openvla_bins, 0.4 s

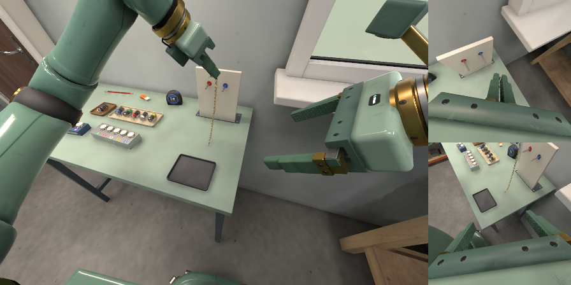R 125 -10 241, -49 14 86, 59 -67 44, 110. L -2 -180 361, 54 25 80, 54 63 -56, 5. Camera 1237, 0 -68 -74

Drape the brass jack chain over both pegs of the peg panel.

128 128 128 128 128 128 255 160 76 121 130 111 107 0
